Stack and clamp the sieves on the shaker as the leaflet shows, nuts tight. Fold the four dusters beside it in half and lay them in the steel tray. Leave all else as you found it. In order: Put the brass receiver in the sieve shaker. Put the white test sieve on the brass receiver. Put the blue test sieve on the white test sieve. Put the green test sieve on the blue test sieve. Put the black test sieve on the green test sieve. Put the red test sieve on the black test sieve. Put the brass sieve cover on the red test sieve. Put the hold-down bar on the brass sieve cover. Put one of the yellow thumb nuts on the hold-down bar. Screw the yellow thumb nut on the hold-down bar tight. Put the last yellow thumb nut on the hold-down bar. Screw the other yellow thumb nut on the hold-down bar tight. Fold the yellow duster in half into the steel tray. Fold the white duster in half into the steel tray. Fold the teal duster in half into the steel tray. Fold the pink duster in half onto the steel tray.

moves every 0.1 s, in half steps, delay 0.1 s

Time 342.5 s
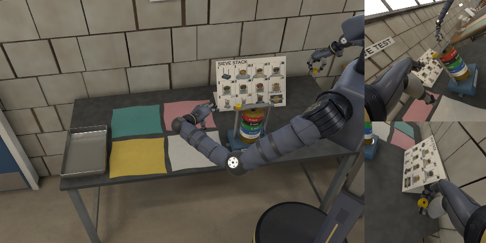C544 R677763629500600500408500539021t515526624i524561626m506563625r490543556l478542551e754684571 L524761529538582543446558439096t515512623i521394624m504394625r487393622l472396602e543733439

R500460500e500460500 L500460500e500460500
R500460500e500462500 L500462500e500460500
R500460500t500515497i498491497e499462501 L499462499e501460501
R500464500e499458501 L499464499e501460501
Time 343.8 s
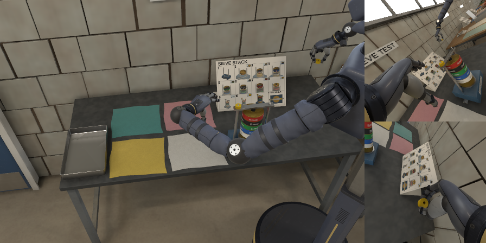C544 R677750628500600500407500537021t514526625i524560626m505563625r490543556l478542551e753670572 L524748529538582543446558439096t515512623i521394624m504394625r487393622l472396602e543718440

R477496483500482500500
R470496479500476500500
R463494474500470500500
R459494469500466500500t502515496
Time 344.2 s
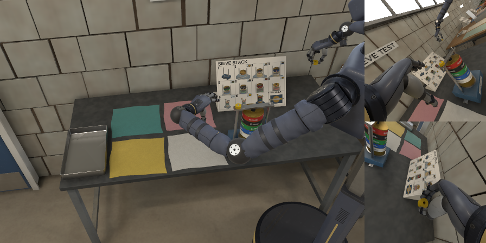C544 R670749624500600500402500519021t514526625i524560626m505563625r490543556l478542551e751670575 L524748529538582543446557439096t515512623i521394624m504394625r487393622l472396602e543718440

R456494467500464500500
R455494468500464500500
R456494469499464501500
R456494469497464500500
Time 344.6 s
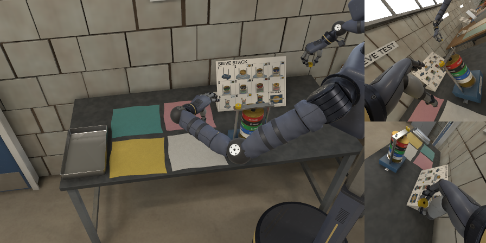C544 R660748617499600500400499492021t514526625i524560626m505563625r490543556l478542551e745670582 L524748529538582543446557439096t515512623i521394624m504394625r487393622l472396602e543718440

R456494467499466499500
R456494467500464500500
R456494467500464500500
R456494469500466500500
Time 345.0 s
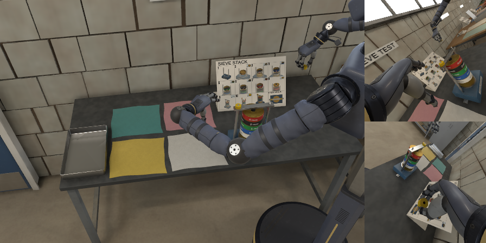C544 R651746609500600500406500465021t514526625i524560626m505563625r490543556l478542551e738669589 L524748529538582543446557439096t515512623i521394624m504394625r487393622l472396602e543718440

R456494469500464500500
R456494469500464500500
R455494468499464501500e450492534
R456494467499464501500e447490534
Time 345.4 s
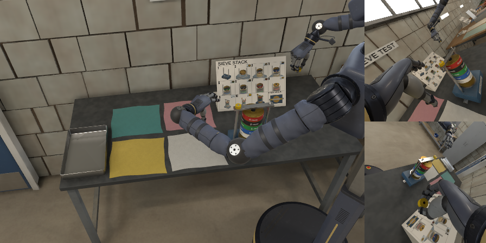C544 R641745602500600500420500440021t514526625i524560626m505563625r490543556l478542551e727668596 L524748529538582543446557439096t515512623i521394624m504394625r487393622l472396602e543718440

R458494468500466500500
R461496468500466500500
R461496465500464500500
R461498463500464500500
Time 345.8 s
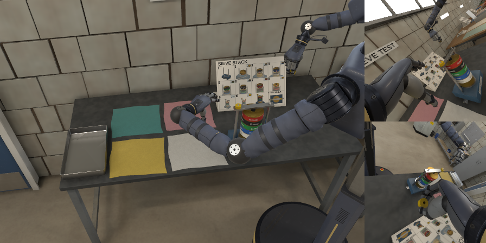C544 R632744595500600500439500421021t514526625i524560626m505563625r490543556l478542551e715668602 L524748529538582543446557439096t515512623i521394624m504394625r487393622l472396602e543718440

R464498460500464500500
R465500458500464500500
R465500458500466500500e440496517
R467500457500466500500e437494514
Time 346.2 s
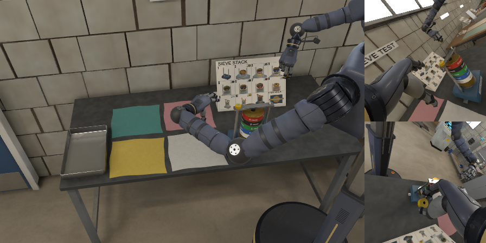C544 R624745586500600500463500407021t514526625i524560626m505563625r490543556l478542551e702668605 L524748529538582543446557439096t515512623i521394624m504394625r487393622l472396602e543718440

R467500457500464500500e437498511
R468502459500464500500e434500508
R468502459500464500500
R468500459500464500500
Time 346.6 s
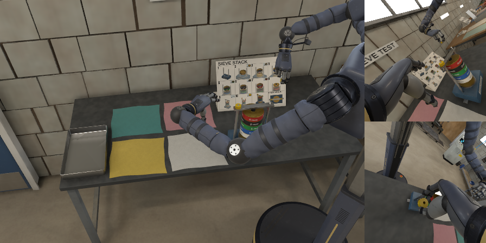C544 R617745577500600500490500401021t514526625i524560626m505563625r490543556l478542551e688667607 L524748529538582543446557439096t515512623i521394624m504394625r487393622l472396602e543718440

R467500457500464500500
R467500457500464500500
R467502457500466500500
R467502457499466501500e431498489
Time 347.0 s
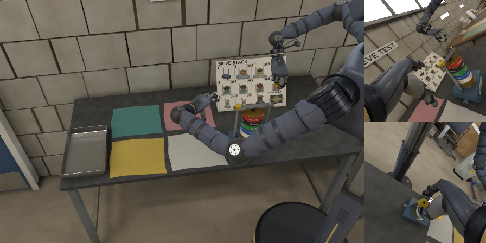C544 R609745567500600500517500402021t514526625i524560626m505563625r490543556l478542551e672669606 L524748529538582543446557439096t515512623i521394624m504394625r487393622l472396602e543718440

R468500459499464501500e430498485
R471500462500464500500
R478500469500464500500
R483500478500466500500
